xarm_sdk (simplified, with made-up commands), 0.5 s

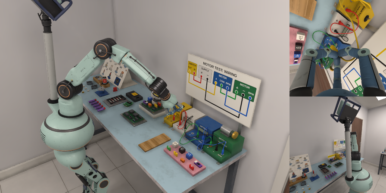R 459 -451 213, 57 2 -82, 82 -1 57, 2, tips 0 -8 130, 9 3 133, -9 3 132. Base. Camera -390 -1388 998, 49 73 -48, 83 -56 -2
arm.set_servo_cartesian([458.9, -451.3, 213.3, 145.4, -1.1, 90.3])
arm.set_gripper_position(12)
arm.move_thumb(0.0, -7.6, 129.7)
arm.move_index(9.4, 3.4, 132.6)
arm.move_middle(-9.0, 3.0, 132.3)
base.move(0.0, 0.0, 0.0)

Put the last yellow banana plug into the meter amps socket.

arm.set_servo_cartesian([525.5, -504.1, 165.5, 133.5, -0.3, 90.4])
arm.set_gripper_position(0)
arm.move_thumb(0.0, -5.5, 128.5)
arm.move_index(0.7, 0.5, 126.8)
arm.move_middle(-0.9, 0.5, 126.5)
